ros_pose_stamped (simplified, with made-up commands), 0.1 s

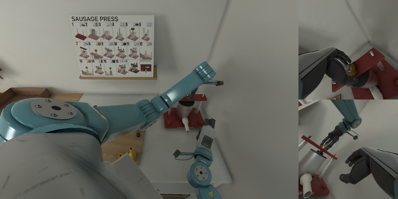R 497 129 157, 77 34 -54, 55 6 83, 40, tips 15 19 124, 21 74 125, 4 74 125. L 602 292 193, -1 -1 -100, -63 -78 1, 51, tips 14 -13 125, 24 -78 126, 6 -80 126. Base. Head 47 42. Camera 91 61 627, 50 54 -67, 74 -68 0
right_pose: {position: {x: 0.4974, y: 0.1294, z: 0.1572}, orientation: {x: 0.539, y: 0.692, z: 0.423, w: 0.227}}
right_gripper: {position: 0.0399}
right_thumb: {thumb_x: 0.0154, thumb_y: 0.0193, thumb_z: 0.1240}
right_index: {index_x: 0.0212, index_y: 0.0744, index_z: 0.1250}
right_middle: {middle_x: 0.0040, middle_y: 0.0739, middle_z: 0.1249}
left_pose: {position: {x: 0.6015, y: 0.2925, z: 0.1933}, orientation: {x: 0.943, y: -0.333, z: -0.003, w: 0.004}}
left_gripper: {position: 0.0506}
left_thumb: {thumb_x: 0.0144, thumb_y: -0.0135, thumb_z: 0.1247}
left_index: {index_x: 0.0239, index_y: -0.0783, index_z: 0.1255}
left_middle: {middle_x: 0.0059, middle_y: -0.0799, middle_z: 0.1255}
base: {forward: 0.0000, left: 0.0000, turn_left: 0.000}
head: {pan: 0.827, tilt: 0.739}

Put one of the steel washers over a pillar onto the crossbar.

right_pose: {position: {x: 0.4975, y: 0.1292, z: 0.1574}, orientation: {x: 0.539, y: 0.692, z: 0.423, w: 0.227}}
right_gripper: {position: 0.0402}
right_thumb: {thumb_x: 0.0155, thumb_y: 0.0190, thumb_z: 0.1240}
right_middle: {middle_x: 0.0040, middle_y: 0.0741, middle_z: 0.1250}
left_pose: {position: {x: 0.6015, y: 0.2925, z: 0.1943}, orientation: {x: 0.943, y: -0.333, z: -0.003, w: 0.004}}
left_gripper: {position: 0.0517}
left_thumb: {thumb_x: 0.0154, thumb_y: -0.0135, thumb_z: 0.1247}
left_index: {index_x: 0.0239, index_y: -0.0796, index_z: 0.1255}
left_middle: {middle_x: 0.0068, middle_y: -0.0806, middle_z: 0.1256}
base: {forward: 0.0001, left: 0.0000, turn_left: 0.000}
